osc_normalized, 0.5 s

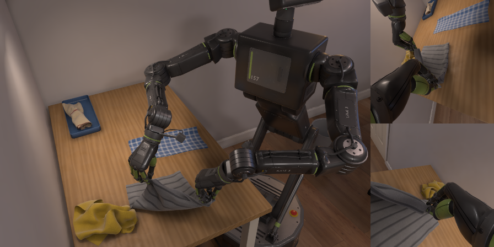R 619 -144 892, 3 0 -100, 100 6 3, 0, tips 15 36 124, 23 49 125, 3 49 126, -13 47 121, -28 49 109. L 532 60 888, -1 3 -100, -21 98 3, 0, tips 14 -37 125, 22 -49 125, 4 -49 126, -13 -47 122, -27 -49 110. Base. Camera 1063 440 1672, -59 -53 -60, -65 76 -4

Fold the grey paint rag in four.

[-0.049, 0.030, 0.334, 0.006, -0.086, 0.284, 0.99, 0.000, 0.000, 0.000, 0.000, 0.000, 0.000, 0.000, 0.000, 0.000, 0.000, 0.000, 0.000, 0.000, 0.000, 0.000, -0.238, -0.028, 0.351, -0.123, -0.018, -0.145, 0.99, 0.004, -0.008, -0.006, 0.000, 0.000, 0.000, 0.000, 0.000, 0.000, 0.000, 0.000, 0.000, 0.000, 0.000, 0.000, 0.000, 0.000, 0.000]
